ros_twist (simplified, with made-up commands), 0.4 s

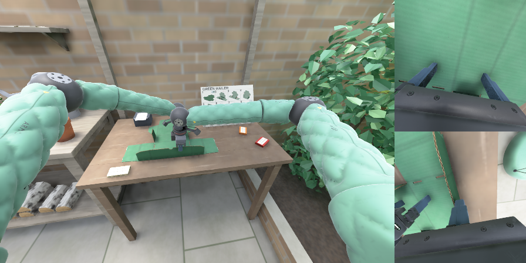R 717 -8 878, 12 5 -99, -99 0 -12, 0. L 894 -9 815, 0 0 -100, 100 0 0, 104. Base. Head -9 34. Camera 146 -14 1381, 81 -12 -57, -15 -99 0

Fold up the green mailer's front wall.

right_twist: {linear: {x: 0.097, y: -0.004, z: -0.053}, angular: {x: 0.17, y: -0.48, z: 0.05}}
right_gripper: {position: 0.000}
left_twist: {linear: {x: 0.000, y: 0.000, z: 0.000}, angular: {x: 0.00, y: 0.00, z: 0.00}}
left_gripper: {position: 0.106}
cmd_vel: {linear: {x: 0.000, y: 0.000}, angular: {z: 0.000}}
head: {pan: 0.00, tilt: 0.00}
